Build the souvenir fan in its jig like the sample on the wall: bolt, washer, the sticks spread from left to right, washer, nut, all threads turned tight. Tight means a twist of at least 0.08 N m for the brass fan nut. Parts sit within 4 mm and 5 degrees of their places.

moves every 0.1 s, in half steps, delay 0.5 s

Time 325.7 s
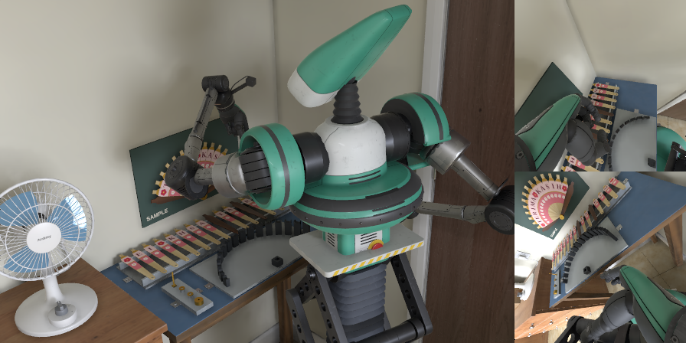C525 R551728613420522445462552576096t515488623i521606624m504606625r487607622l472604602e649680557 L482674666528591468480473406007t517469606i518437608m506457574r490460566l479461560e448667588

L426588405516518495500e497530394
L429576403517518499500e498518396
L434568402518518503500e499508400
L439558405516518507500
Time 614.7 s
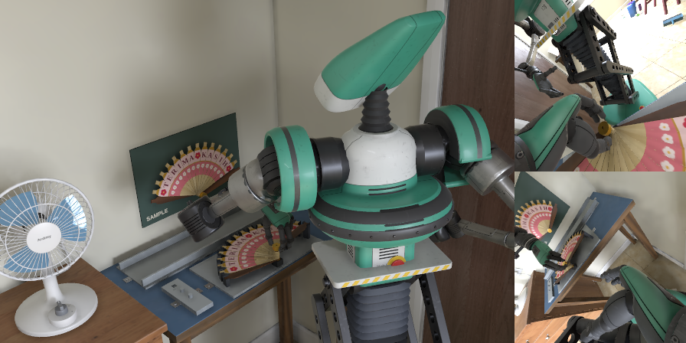C525 R576728597409522465481552583096t515488623i521606624m504606625r487607622l472604602e658680519 L505736624499600501431499572034t515478624i524429625m507428625r490459563l478461558e458682570

L463452449t500501500i500499500m500499500
L456452439t500506500i500495500m500495500
L453452433t500502500i500498500m500498500
L450452434t500506500i500495500m500495500
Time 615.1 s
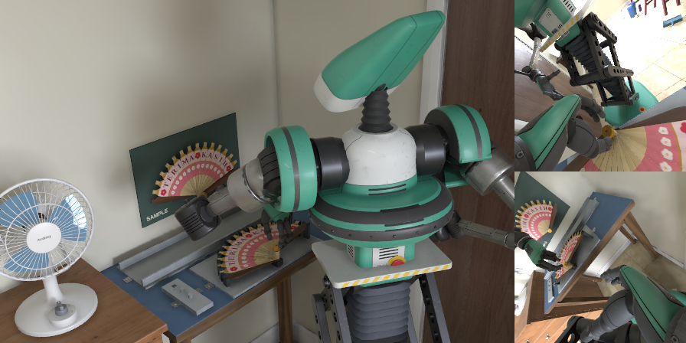C525 R576728597409522465481552583096t515488623i521606624m504606625r487607622l472604602e658680519 L503728621499600501431499572037t515479624i524427625m507427625r490459565l479461560e455679567

L452452435t500503500m500496500
L456456439t500505500i500495500m500495500
L461462445t500504500m500496500
L469470458t500505500i500496500m500496500
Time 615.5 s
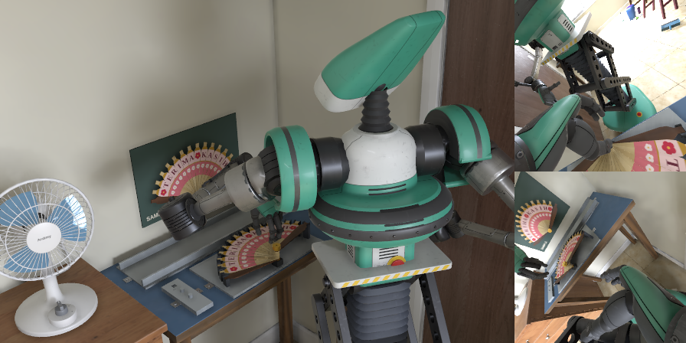C525 R576728597409522465481552583096t515488623i521606624m504606625r487607622l472604602e658680519 L495719610499600501431499572046t515484624i524423625m507422625r490459565l479461560e445671556

L478480473t500507500i500493500m500494500
L488490486
hold
hold
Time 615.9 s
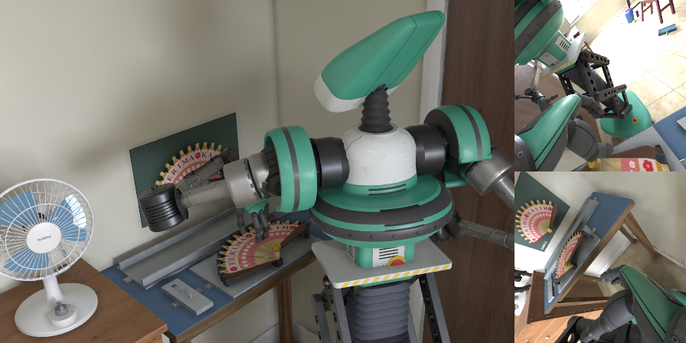C525 R576728597409522465481552583096t515488623i521606624m504606625r487607622l472604602e658680519 L485709596499600501431499572058t515489624i524417625m507416625r490459565l479461560e438655543

hold
hold
hold
hold
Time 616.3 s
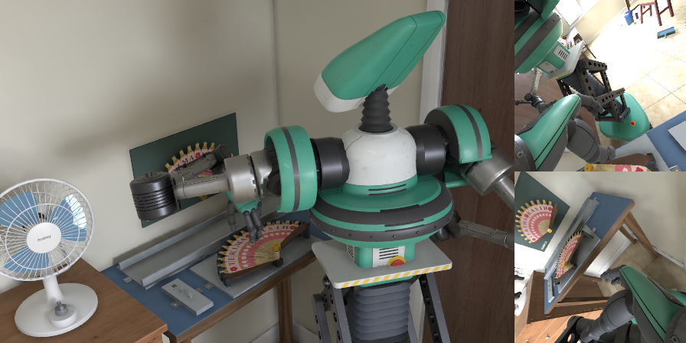C525 R576728597409522465481552583096t515488623i521606624m504606625r487607622l472604602e658680519 L482707593499600501431499572069t515495624i524411625m507411625r490459565l479461560e437648539

hold
hold
hold
hold
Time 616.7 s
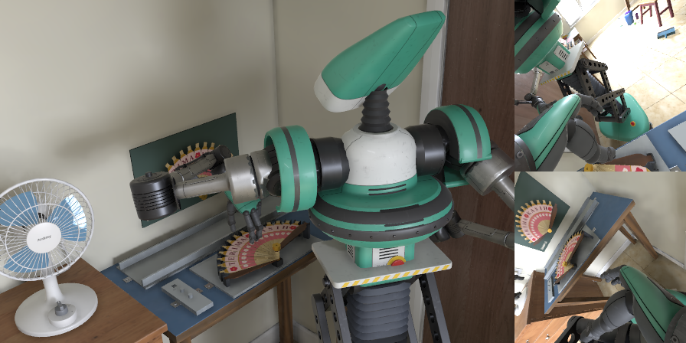C525 R576728597409522465481552583096t515488623i521606624m504606625r487607622l472604602e658680519 L482707593499600500431499572069t515495624i524411625m507411625r490459565l479461560e437648539

hold
hold
hold
hold
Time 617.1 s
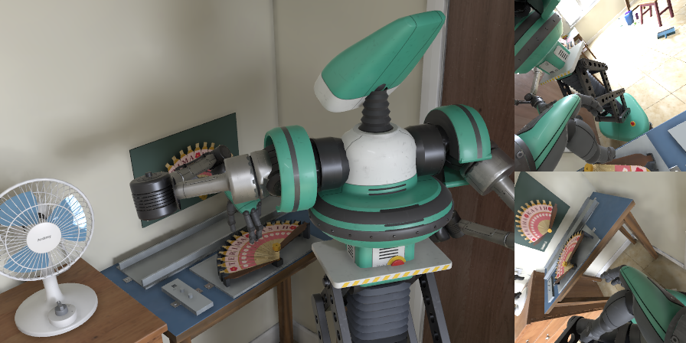C525 R576728597409522465481552583096t515488623i521606624m504606625r487607622l472604602e658680519 L482707593499600500431499572069t515495624i524411625m507411625r490459565l479461560e437648539

done
